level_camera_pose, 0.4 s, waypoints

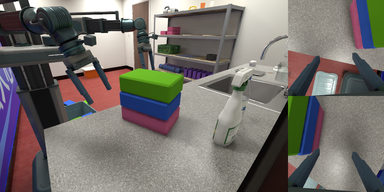R -153 189 428, 39 92 -3, -47 17 -87, 80. L 28 193 781, 20 94 -29, -57 -13 -81, 80. Camera 378, 0 43 91, 100 1 0
R462547357539592497453517413080 L507548445520594471443487419080

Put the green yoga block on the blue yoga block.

done
